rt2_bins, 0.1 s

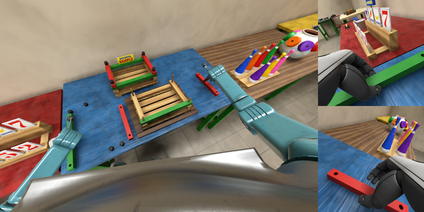R 632 -429 60, 39 14 -91, 33 -94 0, 41, tips 15 19 124, 21 75 125, 4 75 125. L 331 451 29, 41 13 -90, 29 -96 -1, 21, tips 15 -28 124, 21 -64 125, 4 -64 125. Base. Camera 117 -9 609, 52 -7 -85, -13 -99 0

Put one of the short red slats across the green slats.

0 128 128 128 128 128 128 148 128 128 128 128 128 128 128 128 128 132 120 142 128 128 117 237 128 128 128 128 128 128 128 128 128 128 128 128
